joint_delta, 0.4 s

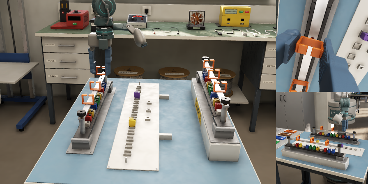R joints -33 51 104 -1 24 113, 481 290 121, 0 -1 -100, 98 18 0, 37. Torso joints 410. Base. Camera 875 -800 504, -22 90 -38, 97 24 1

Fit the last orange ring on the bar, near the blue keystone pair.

R501505497501498498464 B500500500
